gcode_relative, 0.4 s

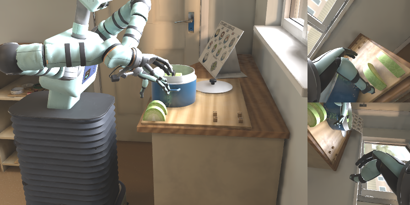R 519 -338 264, 76 0 -64, 22 94 26, 31, tips 13 18 105, 18 61 105, 3 62 106. L 439 -87 98, 16 0 -99, -99 0 -16, 81, tips 13 17 100, 18 -95 101, 4 -95 102. Base. Camera 648 -1375 589, -15 92 -37, 99 15 -3

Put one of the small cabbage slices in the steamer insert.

T2 G91 G1 X-1.4 Y-0.5 Z-30.4
